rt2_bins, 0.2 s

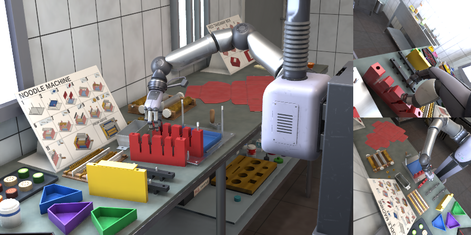R 506 -7 136, 0 0 -100, -19 98 0, 24, tips 12 21 105, 20 58 106, 5 58 105, -9 34 55. Base. Camera -311 1232 714, 48 -80 -35, -86 -50 -3

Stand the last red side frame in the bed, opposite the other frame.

0 128 128 120 128 128 128 171 128 127 128 128 130 127 128 130 128 128 128 128 128 128 128
